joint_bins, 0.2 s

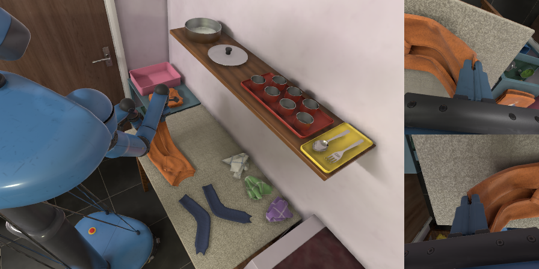R joints 1 29 86 4 -111 -143, 604 -207 162, 6 7 -100, -59 -81 -9, 4. L joints -42 24 93 -7 -105 3, 486 -117 161, 22 -5 -98, 59 80 9, 4. Torso joints 725. Base. Camera -309 -599 1147, 66 10 -75, 24 -97 7

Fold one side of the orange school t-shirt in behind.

128 128 128 128 128 128 6 128 128 128 128 128 128 0 128 127 127 128
